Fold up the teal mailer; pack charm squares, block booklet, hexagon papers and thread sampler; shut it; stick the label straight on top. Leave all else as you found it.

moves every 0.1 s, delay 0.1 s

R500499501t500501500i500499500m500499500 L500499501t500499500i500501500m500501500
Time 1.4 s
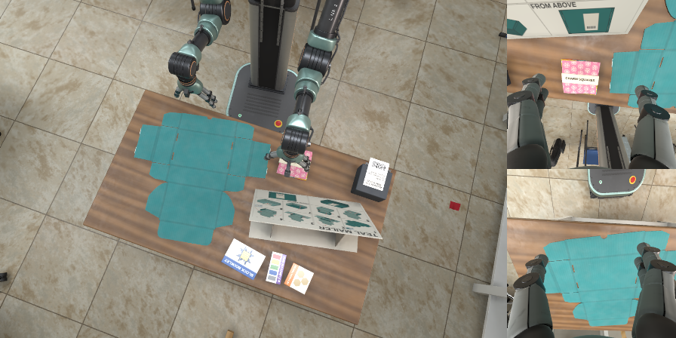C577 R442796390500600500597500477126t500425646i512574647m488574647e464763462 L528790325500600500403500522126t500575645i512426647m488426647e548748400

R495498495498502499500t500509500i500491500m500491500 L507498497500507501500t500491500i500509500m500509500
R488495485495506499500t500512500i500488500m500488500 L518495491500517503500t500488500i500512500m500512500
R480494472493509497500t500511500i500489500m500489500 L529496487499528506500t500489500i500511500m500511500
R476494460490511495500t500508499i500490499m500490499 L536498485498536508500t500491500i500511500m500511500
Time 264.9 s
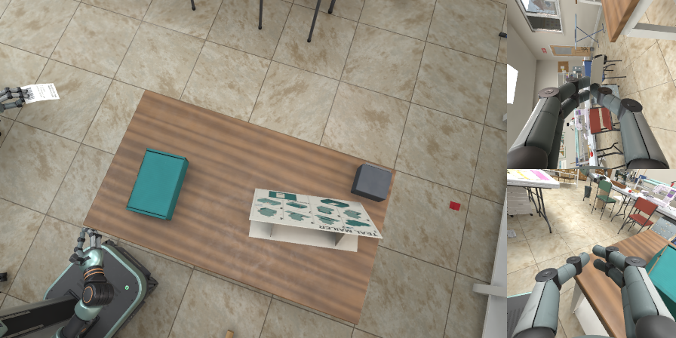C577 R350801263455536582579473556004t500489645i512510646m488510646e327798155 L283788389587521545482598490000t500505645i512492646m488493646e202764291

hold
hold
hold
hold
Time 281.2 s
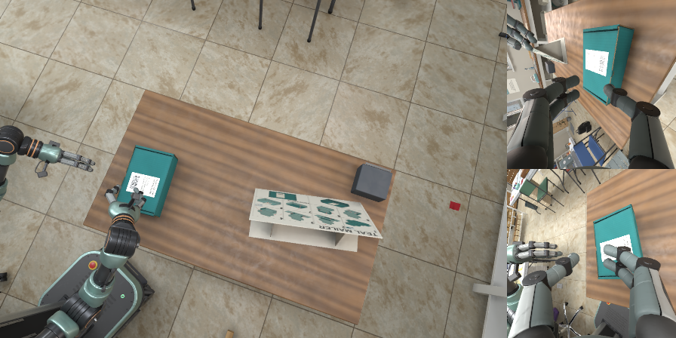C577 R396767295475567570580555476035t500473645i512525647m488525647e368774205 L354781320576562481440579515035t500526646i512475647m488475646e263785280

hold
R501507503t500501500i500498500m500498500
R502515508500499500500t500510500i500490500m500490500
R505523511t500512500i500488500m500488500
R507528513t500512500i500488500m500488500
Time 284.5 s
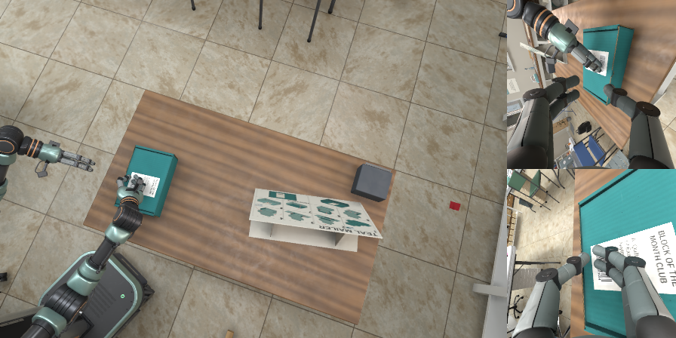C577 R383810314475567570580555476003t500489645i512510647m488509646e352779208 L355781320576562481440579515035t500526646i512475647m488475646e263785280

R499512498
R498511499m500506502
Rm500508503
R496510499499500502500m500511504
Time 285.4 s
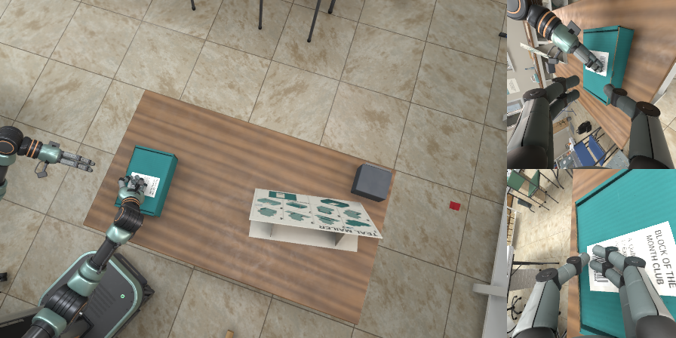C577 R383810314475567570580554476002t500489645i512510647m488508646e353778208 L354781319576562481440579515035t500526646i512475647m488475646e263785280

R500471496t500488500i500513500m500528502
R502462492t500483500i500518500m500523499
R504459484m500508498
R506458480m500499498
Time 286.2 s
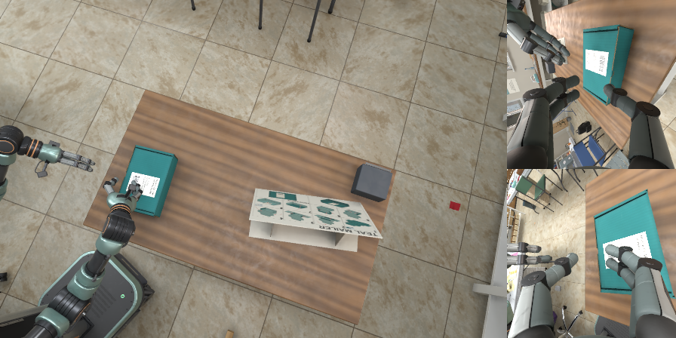C577 R388779302475567570580555476039t500471645i512528647m488529647e357777207 L355781320576562481440579515035t500526646i512475647m488475646e263785280

R506466482
R504475487
R502485492
hold
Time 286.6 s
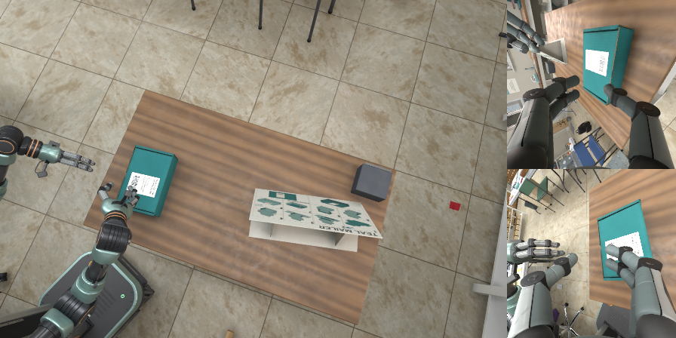C577 R390768296475567570580555476040t500471646i512528647m488528647e362775207 L355781319576562481440579515035t500526646i512475647m488475646e263785280

hold
hold
hold
hold
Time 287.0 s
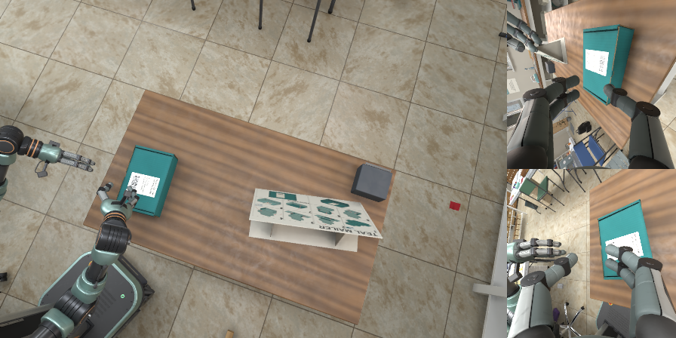C577 R390768296475567570580555476040t500471646i512528647m488528647e362775207 L355781320576562481440579515035t500526646i512475647m488475646e263785280

hold
hold
hold
hold
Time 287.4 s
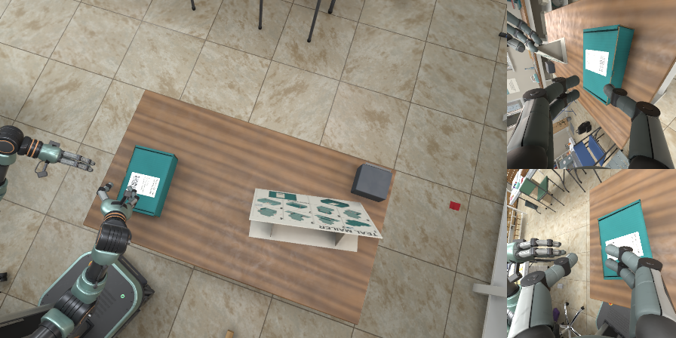C577 R390768296475567570580555476040t500471646i512528647m488528647e362775207 L355781320576562481440579515035t500526646i512475647m488475646e263785280

done
